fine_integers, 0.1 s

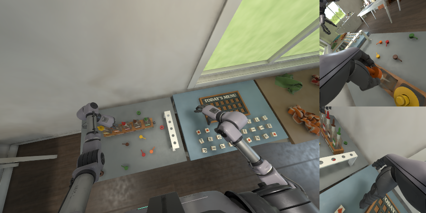R 349 -329 1091, 0 0 -100, 91 42 0, 96, tips 15 -12 123, 26 105 124, 5 106 125, -16 106 122, -40 102 103. L 449 318 949, 1 0 -100, 47 88 0, 29, tips 17 -24 124, 22 -69 125, 5 -67 125, -12 -43 56, -28 -40 51. Base. Camera 214 -11 1789, 35 -7 -93, -20 -98 0
34872,-32877,109074,-16880,-26468,6,9600,1502,-1208,12305,2592,10545,12443,500,10635,12532,-1610,10621,12174,-3973,10203,10318,44862,31772,94887,7660,30347,14,2861,1666,-2440,12406,2247,-6931,12535,500,-6672,12487,-1176,-4270,5571,-2781,-4048,5105,0,0,0

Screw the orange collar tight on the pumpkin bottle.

35027,-33001,109162,-16893,-26488,9,9600,1499,-1201,12307,2591,10539,12445,500,10631,12533,-1610,10615,12175,-3972,10200,10320,44962,31641,94879,7720,30330,2,1361,1756,-6169,10822,2046,-4866,11894,500,-5197,11865,-1165,-4274,5563,-2762,-4058,5107,13,11,0
